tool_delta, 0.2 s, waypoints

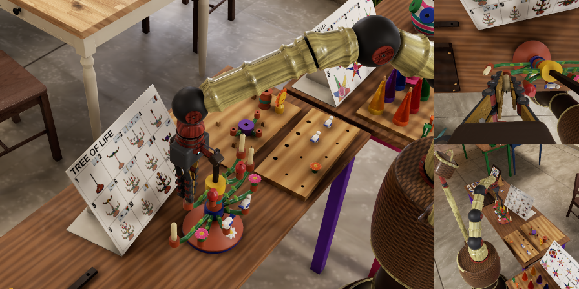R -27 1117 1006, -1 100 1, 59 0 81, 12. Base. Camera 1387, 3 69 72, 100 -4 0

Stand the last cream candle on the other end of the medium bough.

R500500500500500500513 B500500500
